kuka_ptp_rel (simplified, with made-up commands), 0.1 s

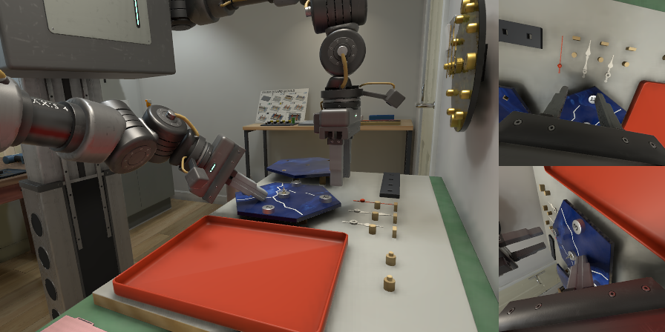R joints 54 18 -109 111 9 -54 -24, 429 75 55, 52 61 -60, -39 -45 -80, 0. L joints 93 15 -121 85 -60 5 -13, 554 157 84, 0 0 -100, 11 -99 0, 51. Torso joints 841. Base. Camera 737 -382 234, -57 79 -22, 82 57 -5

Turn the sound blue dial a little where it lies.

R: PTP_REL {A1 0.03, A2 -0.02, A3 0.05, A4 0.03, A5 -0.13, A6 -0.06, A7 0.10}
L: PTP_REL {A1 0.60, A2 3.33, A3 -0.87, A4 4.62, A5 0.75, A6 -1.96, A7 -0.67}
L: GRIP(62.2)
